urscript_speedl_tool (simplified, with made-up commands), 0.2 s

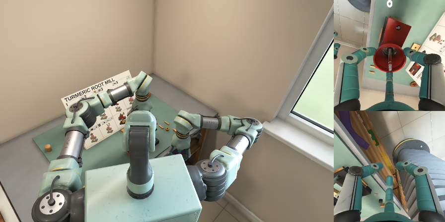R 116 883 667, -1 100 0, -17 0 -99, 34, tips 0 -25 146, 22 13 147, -22 13 146. L -71 776 783, 0 100 0, -100 0 -6, 69, tips 0 43 146, 37 -20 146, -37 -21 147. Base. Camera 986, 4 67 75, 100 -6 0

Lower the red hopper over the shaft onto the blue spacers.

right: speedl(in_tool([0.000, 0.000, 0.000, 0.00, 0.00, 0.00]), a=5)
right: rq_move(194)
right: set_thumb([0.000, 0.000, 0.000])
right: set_index([0.000, 0.000, 0.000])
right: set_middle([0.000, 0.000, 0.000])
left: speedl(in_tool([-0.001, 0.003, 0.041, 0.00, 0.00, 0.00]), a=5)
left: rq_move(158)
left: set_thumb([0.000, 0.000, 0.000])
left: set_index([0.000, 0.000, 0.000])
left: set_middle([0.000, 0.000, 0.000])
set_base([0.000, 0.000, 0.00])
